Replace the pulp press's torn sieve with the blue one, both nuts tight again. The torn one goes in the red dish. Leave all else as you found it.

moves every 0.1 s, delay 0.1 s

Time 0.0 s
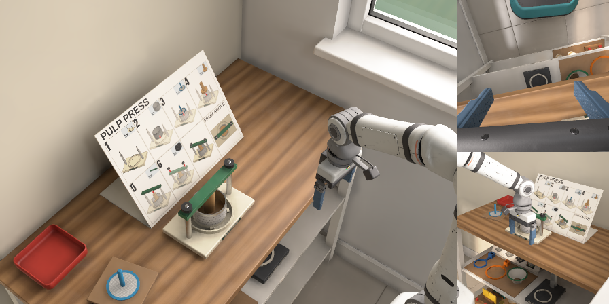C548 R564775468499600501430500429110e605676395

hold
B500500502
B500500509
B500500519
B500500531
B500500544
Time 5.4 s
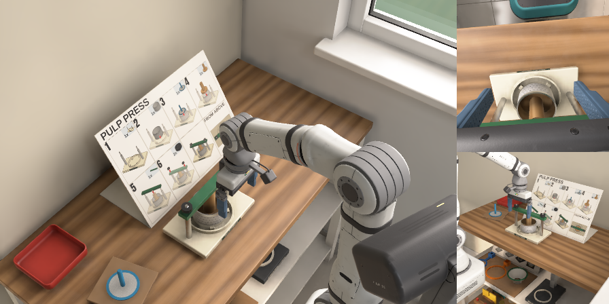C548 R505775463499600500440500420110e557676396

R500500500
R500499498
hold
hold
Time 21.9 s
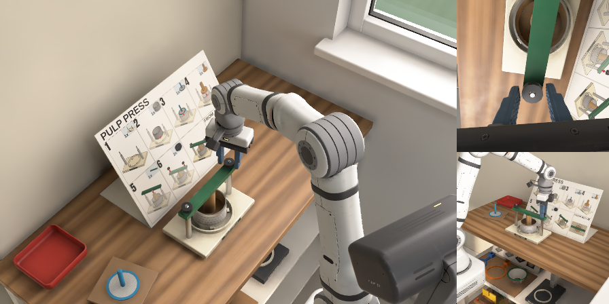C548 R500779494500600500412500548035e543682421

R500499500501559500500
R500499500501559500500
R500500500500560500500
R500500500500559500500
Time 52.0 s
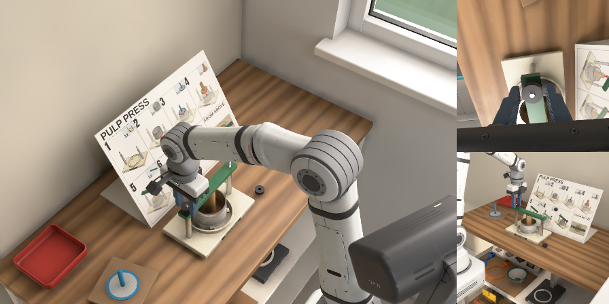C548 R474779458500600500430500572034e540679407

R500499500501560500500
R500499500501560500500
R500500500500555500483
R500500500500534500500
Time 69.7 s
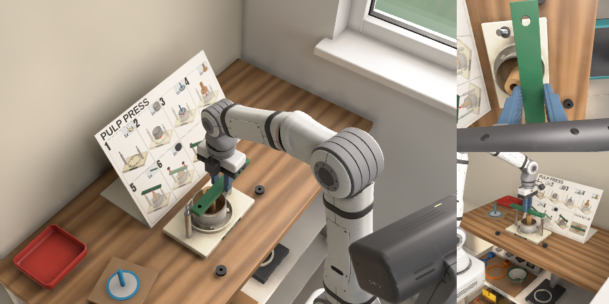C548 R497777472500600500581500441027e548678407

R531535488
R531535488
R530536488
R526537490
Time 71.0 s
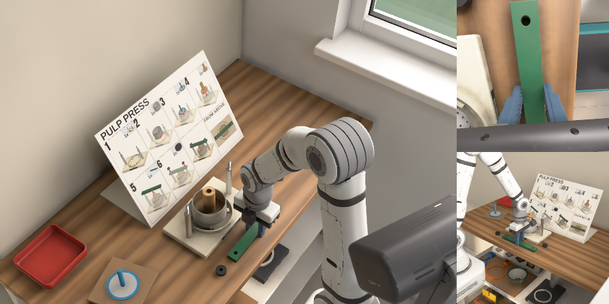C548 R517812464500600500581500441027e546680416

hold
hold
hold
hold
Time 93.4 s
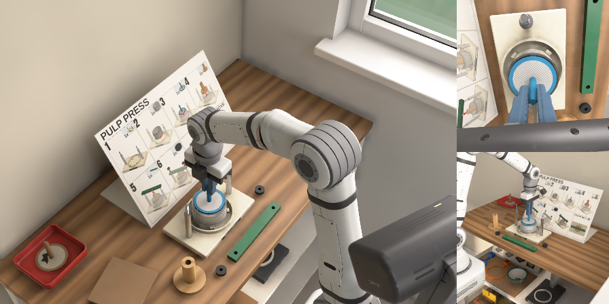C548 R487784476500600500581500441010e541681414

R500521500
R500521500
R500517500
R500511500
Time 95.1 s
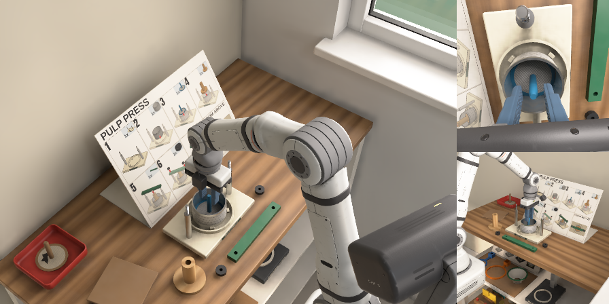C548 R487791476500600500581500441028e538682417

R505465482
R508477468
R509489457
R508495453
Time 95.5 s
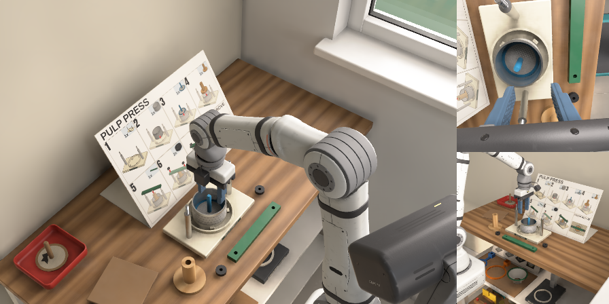C548 R489779468500600500581500441048e546678407

R502498453500500500500
R494499454
R485500456
R477500459
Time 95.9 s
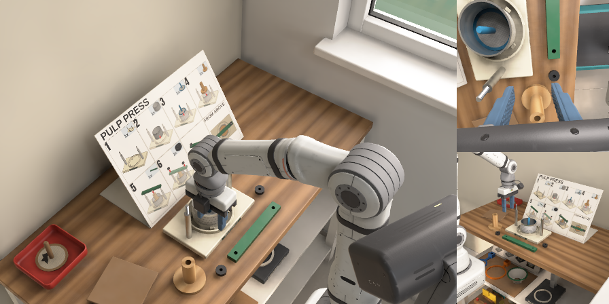C548 R489777445500600501581500441049e554676396

R473504463
R473513467
R479520476
R489523487
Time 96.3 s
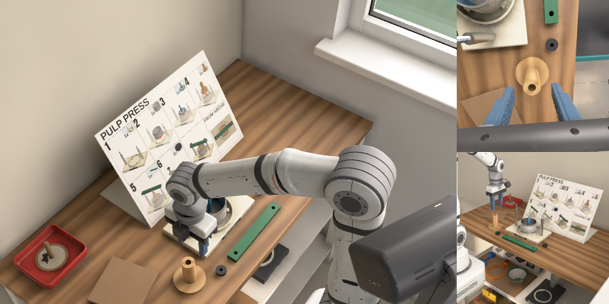C548 R478781430500600500581500441049e552676395

R496518496
hold
R499502500
R500500500
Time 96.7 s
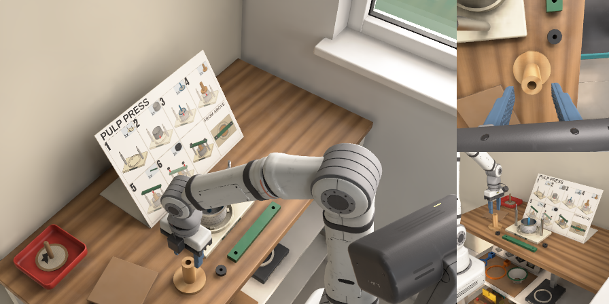C548 R476787428500600500581500441049e547677396

hold
R500506500
R499516500
R499523500
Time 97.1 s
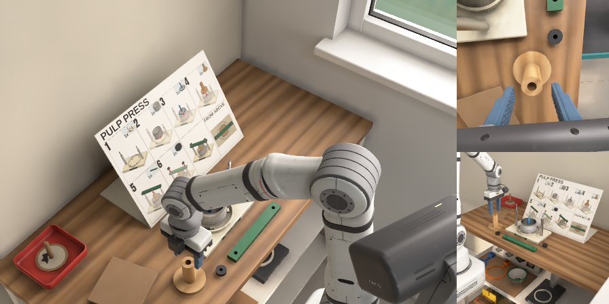C548 R476789428500600500581500441049e546677397

R499524500
R500518500
R500509500
hold
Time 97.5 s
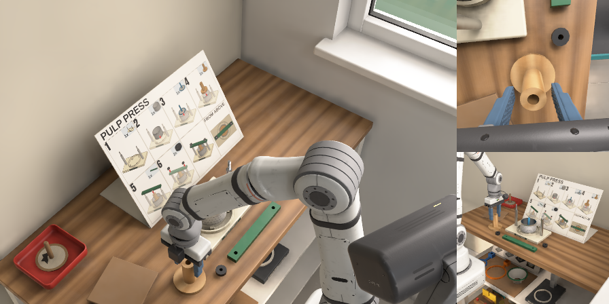C548 R476798428500600500581500441049e540678399

hold
R500499500500500500473
hold
hold
hold
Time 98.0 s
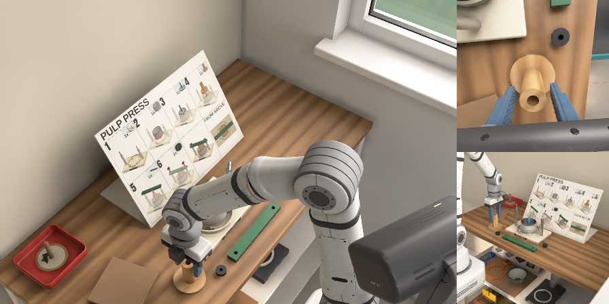C548 R476798428500600500581500441046e540678399

hold
hold
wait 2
R501486501
R503471503
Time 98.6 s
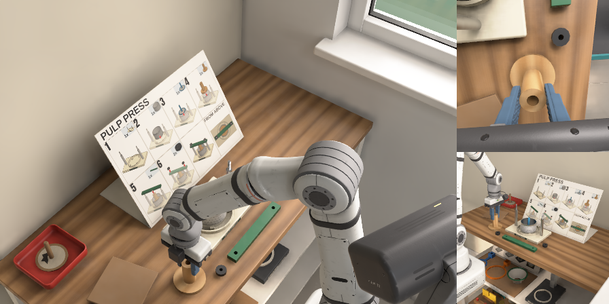C548 R476798428500600500581500441031e540678399

R511463513
R519463524
R526468532
R528474537
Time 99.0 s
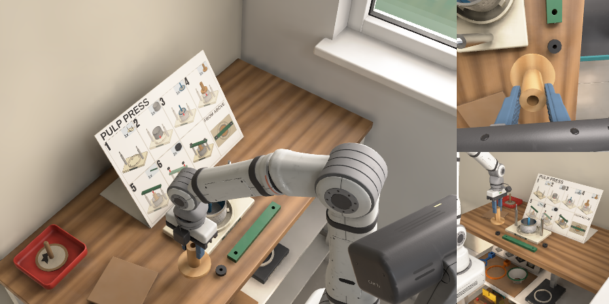C548 R480784433500600500581500441031e550676396

R523477543
R516476546
R506476548
R498478549
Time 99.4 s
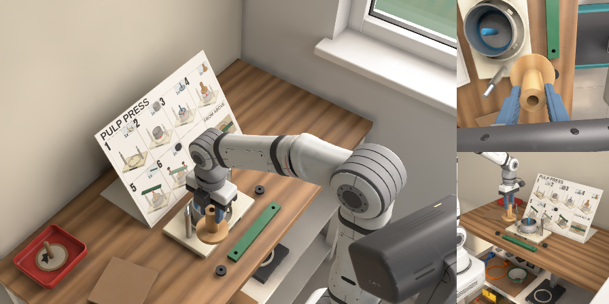C548 R490772451499600499581500441031e555676396

R491484550
R489492546
R492507531
R497519514
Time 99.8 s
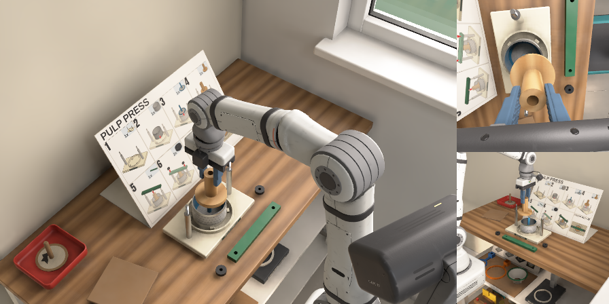C548 R488765472500600499581500441031e547678406

R499515504
hold
hold
hold
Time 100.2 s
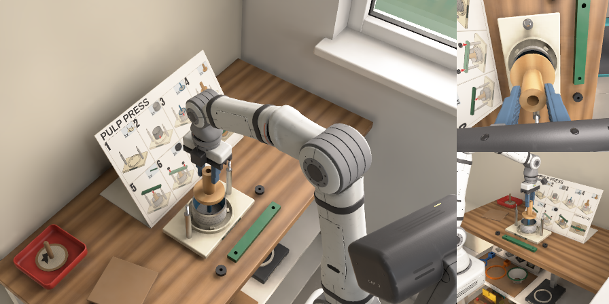C548 R487771476500600500581500441031e544679410

R500505499
R499511498
R499516498
R500518500
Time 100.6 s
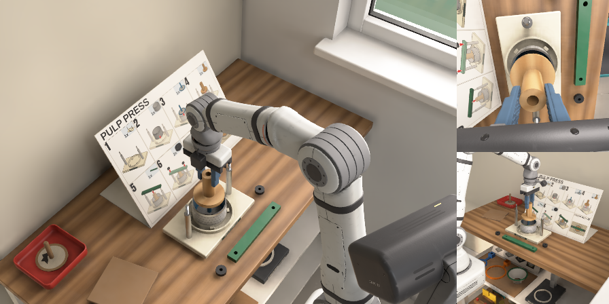C548 R487773475500600500581500441031e543679411

R500522500
R500525500
R500524500
R500521500
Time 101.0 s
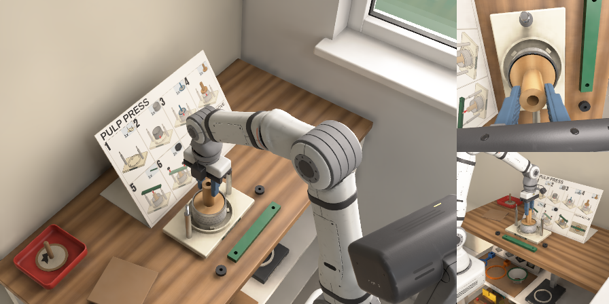C548 R487784475500600500581500441031e541680414

R500516500
R500511500
R500505500
hold
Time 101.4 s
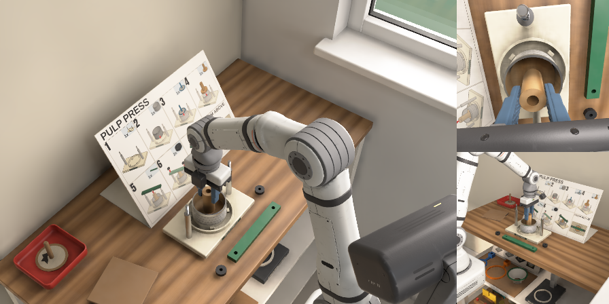C548 R487790475500600500581500441031e538682416

hold
R500502500500500500516
hold
hold
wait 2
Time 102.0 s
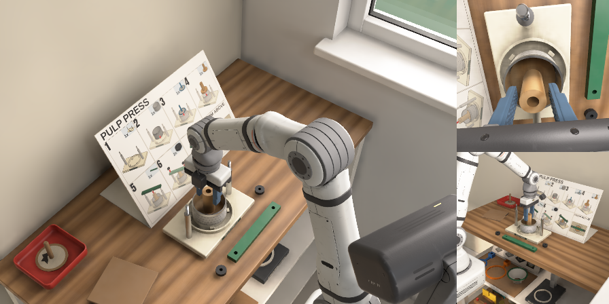C548 R487791476500600500581500441046e538682416

hold
R500493500
R500482500
R506473498
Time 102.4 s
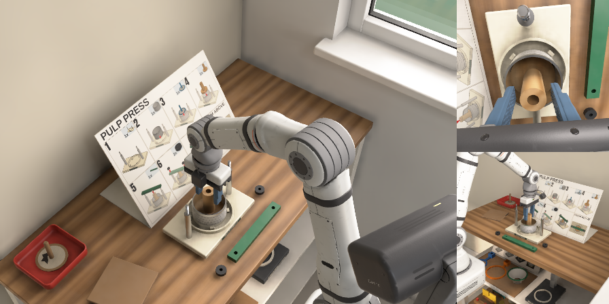C548 R487790476500600500581500441047e539682416

R515470495
R526480490
R537497487
R542509485
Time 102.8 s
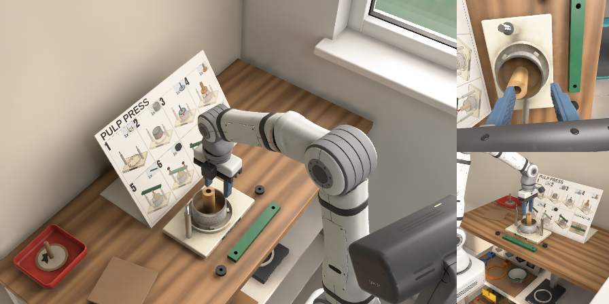C548 R495779472499600500581501441047e546678409

R544513484
R540518485
R533526488
R523530492
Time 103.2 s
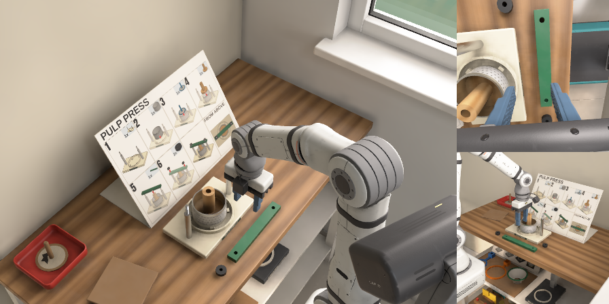C548 R513786466499600500581501441047e555676401

R511528496
R503519498500501499500
R500509499
R500501500500500500500
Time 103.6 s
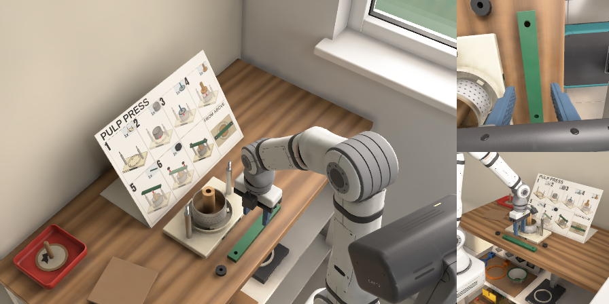C548 R517797464500600500581500441047e553677404

hold
hold
R500510500
R500520500
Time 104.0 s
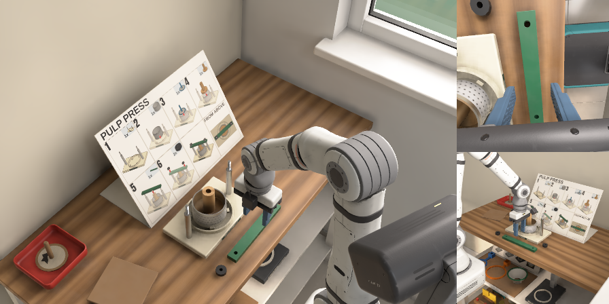C548 R517797464500600500581500441047e553677404

R499526500
R499527500
R500525500
R500520500
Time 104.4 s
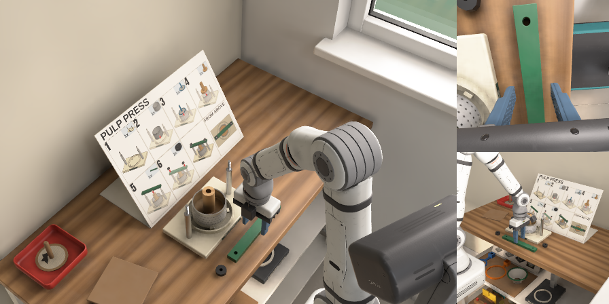C548 R517809464500600500581500441047e549679412

R500510500
hold
hold
R500500500500500500472
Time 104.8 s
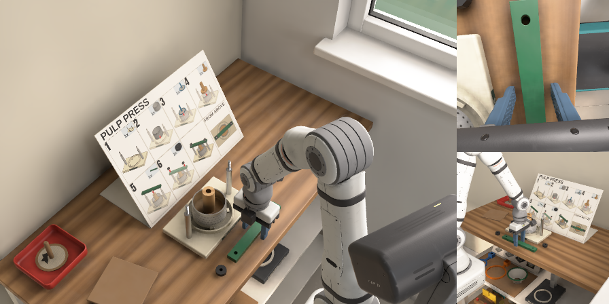C548 R517812464500600500581500441047e546680416

hold
hold
hold
hold
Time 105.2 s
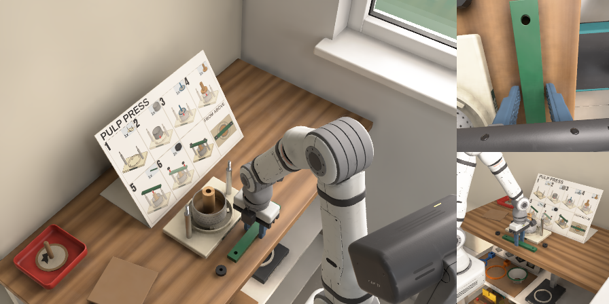C548 R517813464500600500581500441030e546680416

hold
hold
hold
R499486500
R497471501
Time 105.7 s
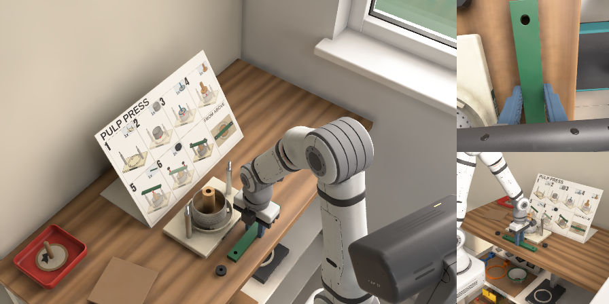C548 R517812464500600500581500441027e546680416

R488462505
R477458509
R470458512
R469459512
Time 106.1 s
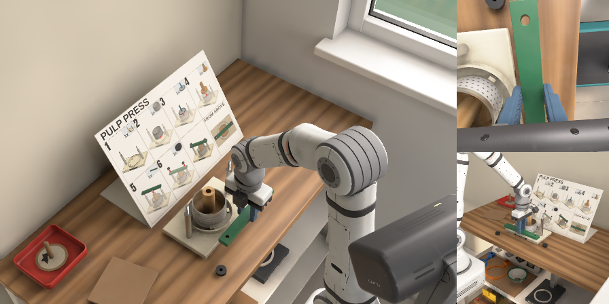C548 R510795467500600500581500441027e550678408

R469460512
R468460512
R468460512
R469464512
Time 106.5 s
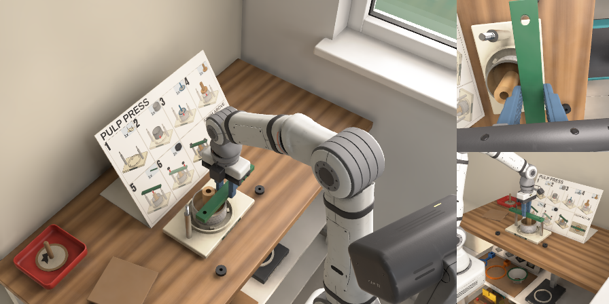C548 R496777472500600500581500441027e549678407

R477483509
R485503505
R493507503
hold
